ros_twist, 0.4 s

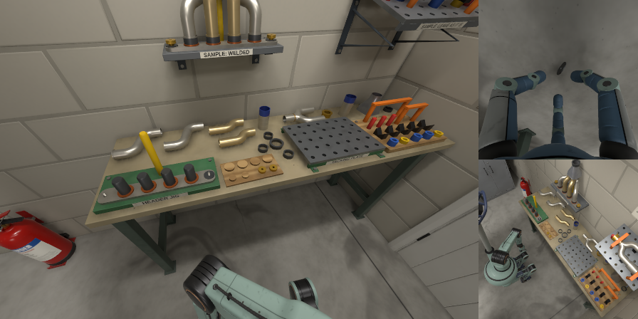R 185 285 98, 1 0 -100, -53 85 -1, 46, tips 0 -31 146, 27 16 147, -27 16 147. Base. Head -14 45. Camera 103 190 1259, 69 -18 -70, -25 -97 0

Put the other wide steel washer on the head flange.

twist: {linear: {x: -0.012, y: 0.024, z: -0.097}, angular: {x: 0.01, y: 0.01, z: -0.22}}
gripper: {position: 0.030}
thumb: {thumb_x: 0.000, thumb_y: 0.008, thumb_z: -0.001}
index: {index_x: -0.010, index_y: -0.006, index_z: -0.004}
middle: {middle_x: 0.011, middle_y: -0.006, middle_z: -0.004}
cmd_vel: {linear: {x: 0.000, y: 0.000}, angular: {z: 0.000}}
head: {pan: 0.00, tilt: 0.00}
